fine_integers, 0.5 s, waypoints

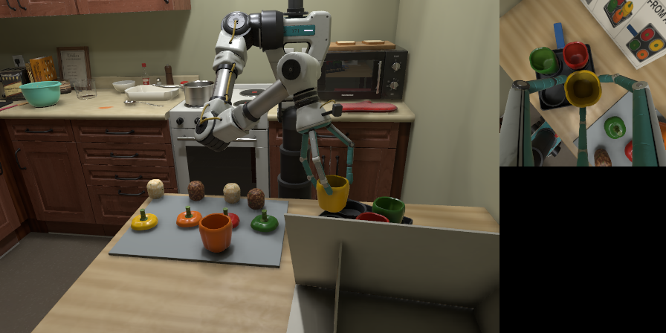R 561 53 139, 31 29 -91, 25 -95 -21, 72, tips 0 -41 199, 36 21 199, -38 22 200. Base. Camera 1356 -89 544, -91 -7 -40, -5 100 -4
56085,5335,13871,-28229,-3014,-5016,7175,0,-4125,19892,3598,2115,19946,-3795,2196,19965,0,0,0

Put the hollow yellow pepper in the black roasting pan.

56109,5341,7840,-28229,-3005,-5019,5741,0,-3156,19753,2323,1214,19725,-2417,1377,19757,-3,-15,0
